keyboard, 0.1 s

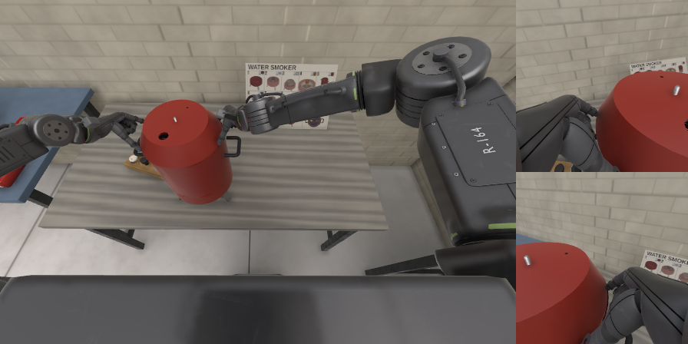R -114 462 425, -58 81 -6, -10 0 99, 57, tips 12 -8 104, 11 87 104, 5 37 61, -8 34 54, -18 33 49. L -338 460 403, 57 82 7, 12 0 -99, 62, tips 10 11 103, 12 -90 103, 5 -37 63, -8 -33 56, -18 -33 50. Base. Head 0 59. Camera 815, 0 86 51, 100 0 0

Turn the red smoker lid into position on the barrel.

R> a2 f1 w6 q4 x11 thumb 0 3 0 index 0 -2 1 middle 0 0 -1 little 0 0 -1 L> d3 s7 q4 x14 thumb 1 -1 1 index 0 0 1
